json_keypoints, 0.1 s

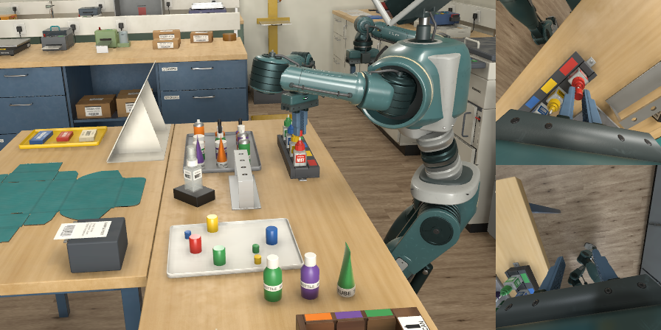R 308 -418 191, 0 0 -100, -82 -58 0, 52. L 355 75 139, -1 0 -100, 43 90 0, 15. Base. Camera -236 1572 650, 43 -83 -36, -89 -45 -2
{"right": {"points": [308.1, -418.1, 310.7, 337.7, -397.2, 190.7, 278.7, -438.7, 190.7]}, "left": {"points": [355.9, 74.7, 259.3, 362.8, 90.5, 139.3, 347.7, 59.1, 139.3]}, "base": [0.0, 0.0, 0.000]}

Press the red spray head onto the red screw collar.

{"left": {"points": [355.8, 74.7, 250.3, 359.5, 83.8, 130.3, 350.9, 65.8, 130.3]}, "base": [-0.1, 0.1, 0.000]}
